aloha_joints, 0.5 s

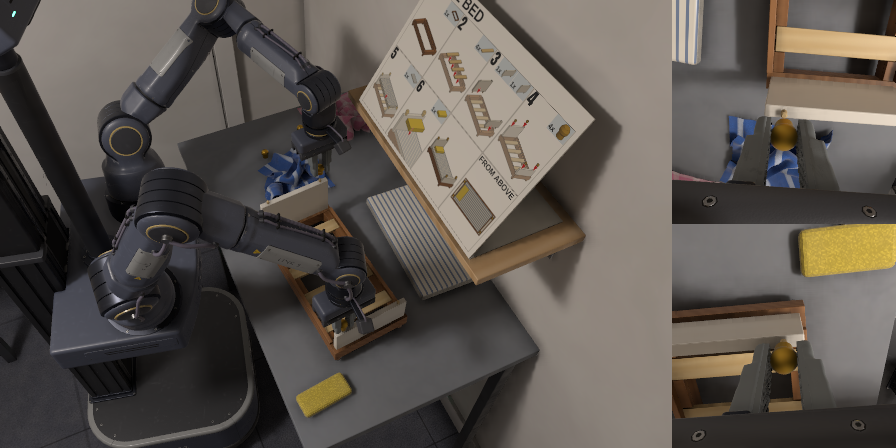R joints -11 25 -26 99 -11 54 66, 457 -306 902, 0 0 -100, -95 -31 0, 19. L joints 9 48 57 87 -53 85 -15, 478 53 962, 0 0 -100, -95 -31 0, 19. Torso joints 461. Base. Camera 320 -866 2019, 12 58 -81, 98 -20 1
[0.158, 0.838, 0.996, 1.510, -0.933, 1.489, -0.254, 0.17, -0.199, 0.444, -0.454, 1.723, -0.190, 0.948, 1.153, 0.17, 0.461, 0.000, 0.000, 0.000]

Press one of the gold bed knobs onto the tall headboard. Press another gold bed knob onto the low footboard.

[0.157, 0.838, 0.996, 1.509, -0.933, 1.490, -0.254, 0.00, -0.187, 0.461, -0.452, 1.734, -0.185, 0.916, 1.147, 0.00, 0.461, 0.000, 0.000, 0.000]
